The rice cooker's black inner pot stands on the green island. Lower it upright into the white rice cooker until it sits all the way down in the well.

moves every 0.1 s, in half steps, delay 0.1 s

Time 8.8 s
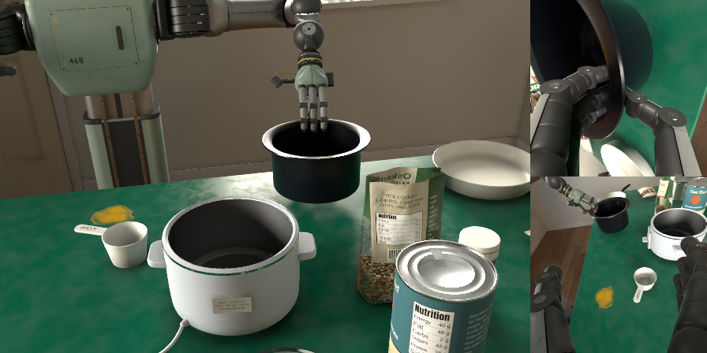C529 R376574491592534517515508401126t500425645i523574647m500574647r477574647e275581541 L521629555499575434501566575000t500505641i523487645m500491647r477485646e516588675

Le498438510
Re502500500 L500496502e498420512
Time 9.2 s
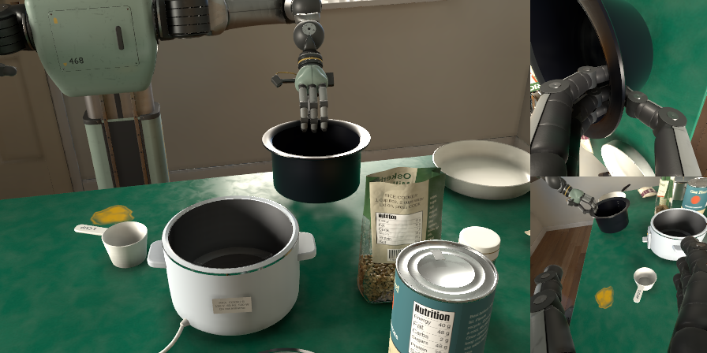C529 R376574491592534517515508401126t500425645i523574647m500574647r477574647e275581541 L521629555500575434501566575000t500505641i523487645m500491647r477485646e515581676

Le494448499
L500496502e494454499
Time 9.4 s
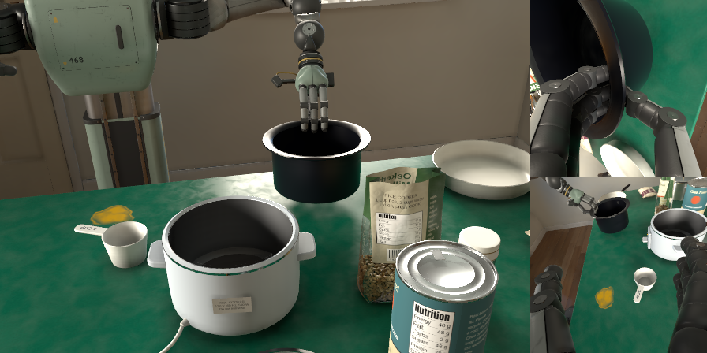C529 R376574491592534517515508401126t500425645i523574647m500574647r477574647e275581541 L521629555499576434501566576000t500505642i523487645m500491647r477485646e515572677

Le494456499
Le493450496
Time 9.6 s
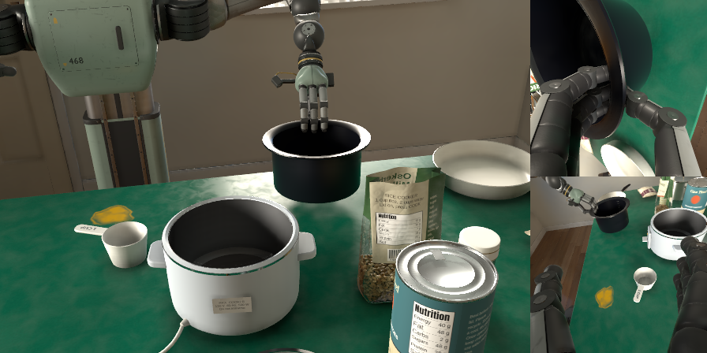C529 R376574491592534517515508401126t500425645i523574647m500574647r477574647e275581541 L521629555499575434501566575000t500506642i523487645m500491647r477486646e514566677

L499496504496500499500e492452490
Le492452490
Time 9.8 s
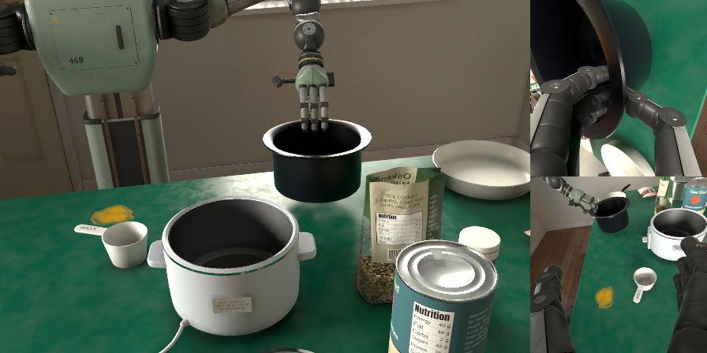C529 R376574491592534517515508401126t500425645i523574647m500574647r477574647e275581541 L521629555499575434501566575000t500506642i523487645m500491647r477486646e514561676

Le492452488
L497488504t500485493r500517492e492464490
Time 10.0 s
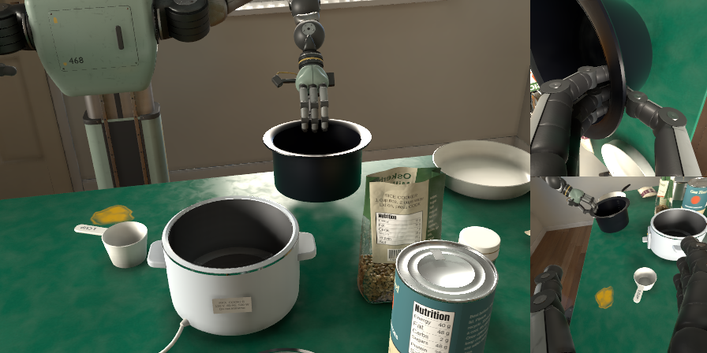C529 R376574491592534517515508401126t500425645i523574647m500574647r477574647e275581541 L521629555499575434501566575000t500506642i523487645m500491647r477486646e513555676

L498466502e490478498
L495444497
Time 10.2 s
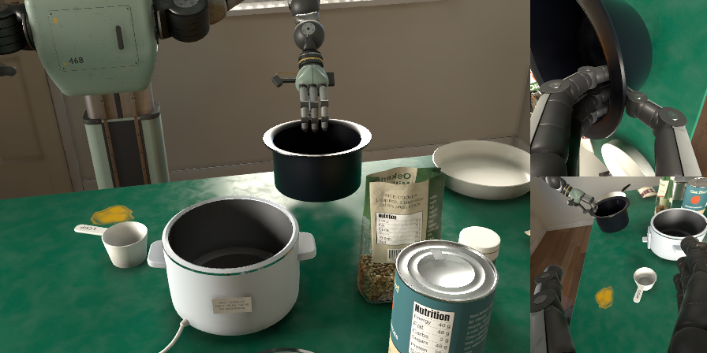C529 R376574491592534517515508401126t500425645i523574647m500574647r477574647e275581541 L521629555499575434501566575000t500506642i523487645m500491647r477486646e512551675

L489426492
L482416480498498502500
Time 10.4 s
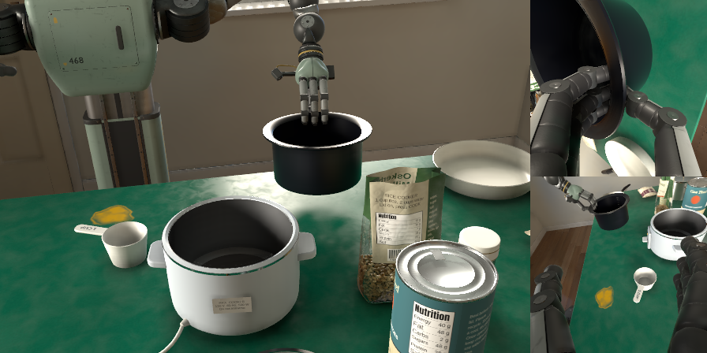C529 R376574491592534517515508401126t500425645i523574647m500574647r477574647e275581541 L521625555499575434501566575000t500506642i523487645m500491647r477486646e511549675

L475414464498496502500
L467420450500496502500
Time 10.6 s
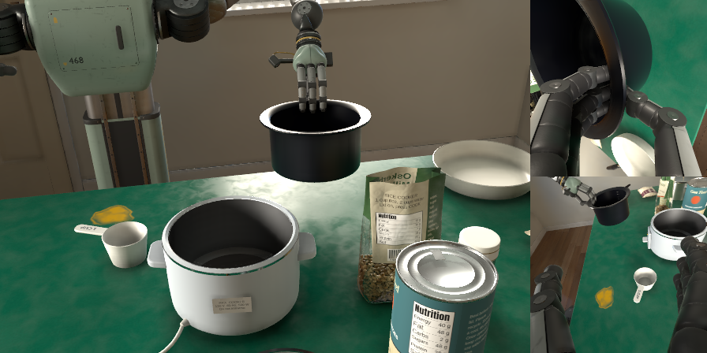C529 R376574491592534517515508401126t500425645i523574647m500574647r477574647e275581541 L520617554499575434501566575000t500506642i523487645m500491647r477486646e510547675

L464430439500496500500t500485493i500513494m500521488r500517491
L457440430500496500500
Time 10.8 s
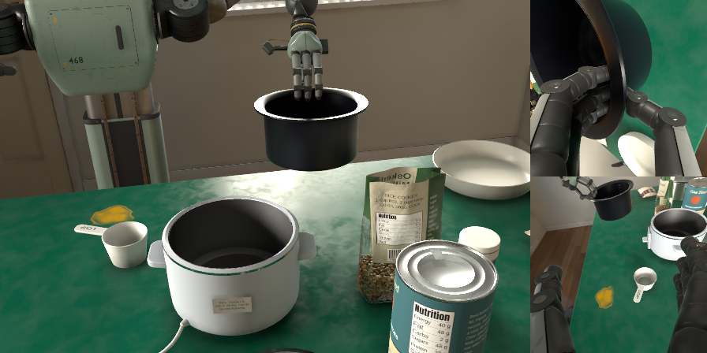C529 R376574491592534517515508401126t500425645i523574647m500574647r477574647e275581541 L516606547500575434499566575000t500506642i523487645m500491647r477486646e513546670

L454452427500494502500
L455464429500494502500e538498398
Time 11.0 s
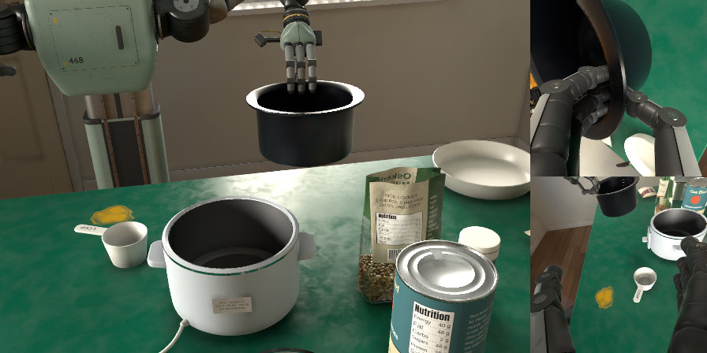C529 R376574491592534517515508401126t500425645i523574647m500574647r477574647e275581541 L512600540502576435498565576000t500506642i523487645m500492647r477486646e518545662

L460474438498496500500e523490409
L464476446496496499500e506472424
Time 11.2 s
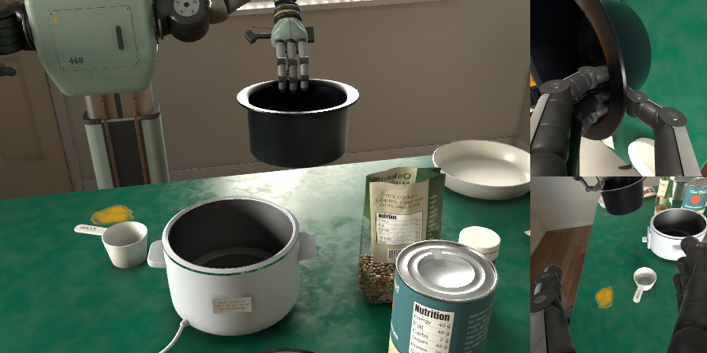C529 R376574491592534517515508401126t500425645i523574647m500574647r477574647e275581541 L507596531503577436495564577000t500506642i523487645m500492647r477486646e522545650

L464476446496494499500t500486494e479432432
L459480434498494500500e461408422
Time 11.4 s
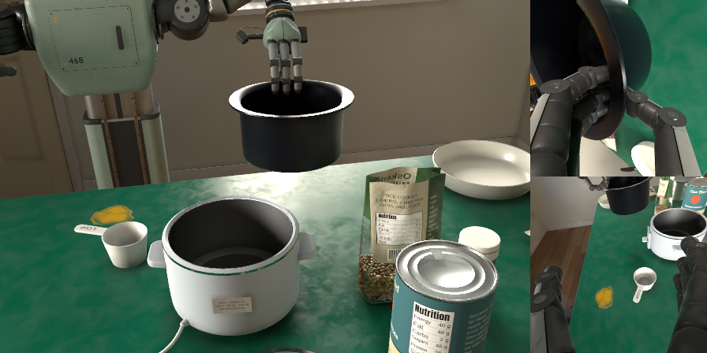C529 R376574491592534517515508401126t500425645i523574647m500574647r477574647e275581541 L504594525504577436494564577000t500506642i523487645m500492647r477487646e523542643

L452486427498496500500e462426408
L448488418498496500500e462440400
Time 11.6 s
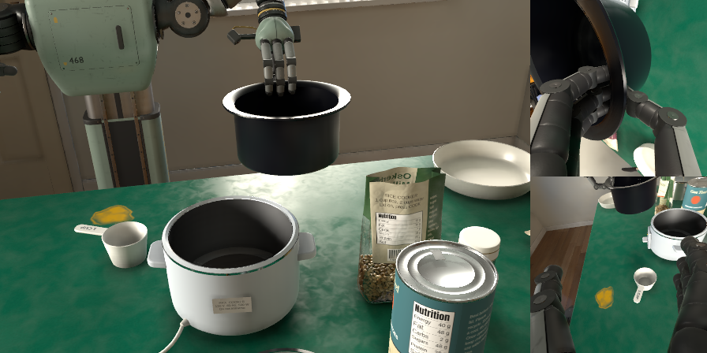C529 R376574492592534517515508401126t500425645i523574647m500574647r477574647e275581541 L500593518506577437492563577000t500506642i523487645m500492647r477487646e519531635

L450490416498496500500e456446399
L450490416498496500500e451456400
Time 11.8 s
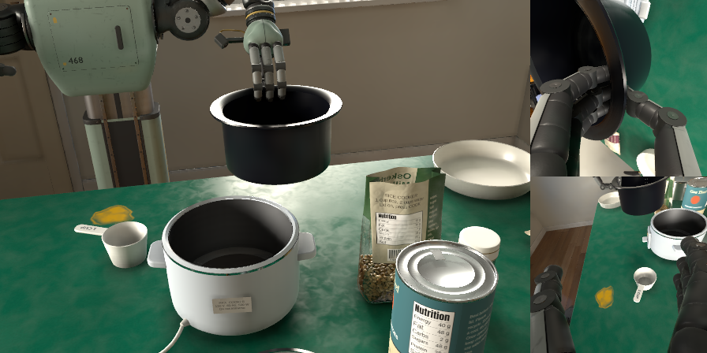C529 R376574491592534516514508401126t500425645i523574647m500574647r477574647e275581541 L494592509507578438491563577000t500506642i523487645m500492647r477487646e515524624

L450490418498496500500e462484396
L450490418498496502500e475508397
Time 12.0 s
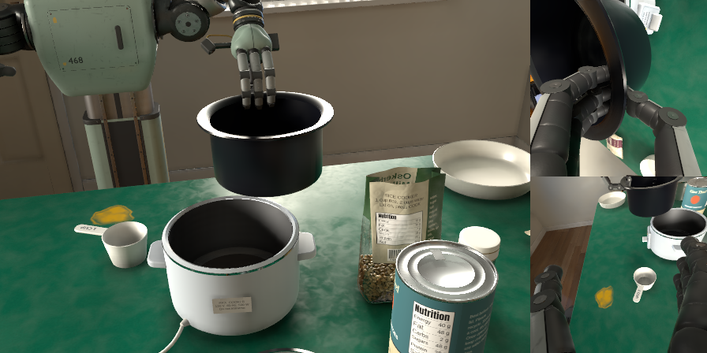C529 R376574491592534517515508401126t500425645i523574647m500574647r477574647e275581541 L488592499508579439489562578000t500506642i523487645m500492647r477487646e509519613

L454492419498496502500e476518397
L458496426e476524409
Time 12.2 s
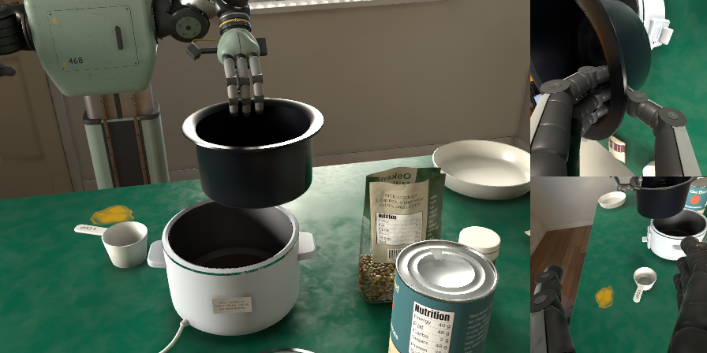C529 R376574491592534517515508401126t500425645i523574647m500574647r477574647e275581541 L483592490509579439488561578000t500506642i523487645m500492647r477487646e506519601

L464500437496498499500e479526422
L473502454i500514493m500521487e482526437
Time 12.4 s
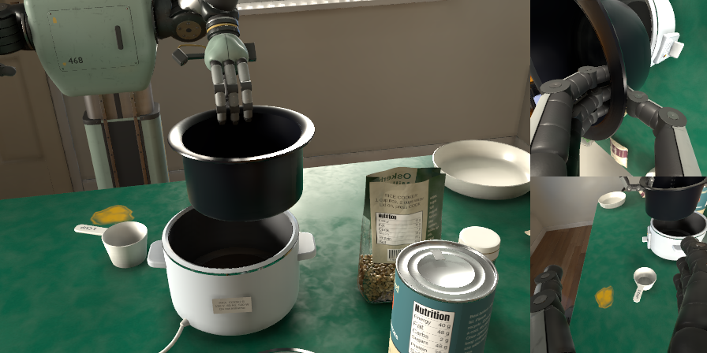C529 R376574491592534516515508401126t500425645i523574647m500574647r477574647e275581541 L478592481509579440487561578000t500506642i523487645m500492647r477487646e504521592

L480506467e489524453
L488508481e495524464
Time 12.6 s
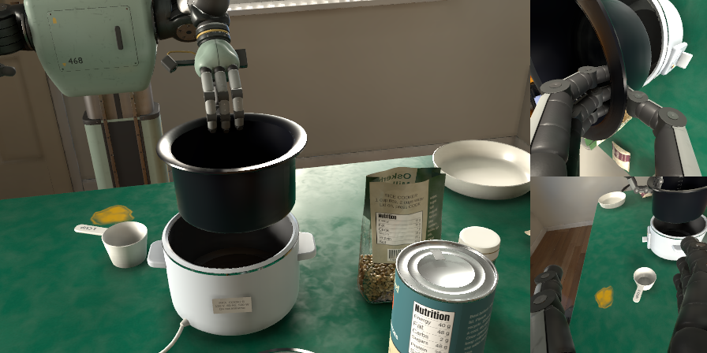C529 R376574491592534517515508401126t500425645i523574647m500574647r477574647e275581541 L475593475510579440486561578000t500506642i523487645m500492647r477487646e502524585

L493508492e499518477
L498504500e499512485
